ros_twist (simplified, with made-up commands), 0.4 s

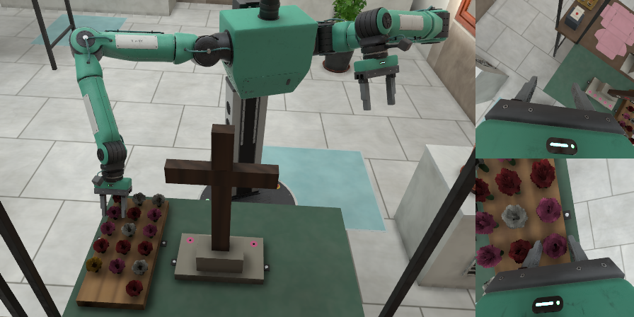R 426 -657 863, 40 -15 -91, -35 -94 0, 54. L 633 99 1303, 50 5 -87, 9 -100 0, 72. Base. Camera 1352 -564 1845, -72 26 -65, 31 95 4

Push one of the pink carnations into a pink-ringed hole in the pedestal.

right_twist: {linear: {x: -0.001, y: -0.002, z: 0.001}, angular: {x: 0.00, y: 0.00, z: 0.00}}
right_gripper: {position: 0.026}
left_twist: {linear: {x: 0.000, y: 0.000, z: 0.000}, angular: {x: 0.00, y: 0.00, z: 0.00}}
left_gripper: {position: 0.072}
cmd_vel: {linear: {x: 0.000, y: 0.000}, angular: {z: 0.000}}
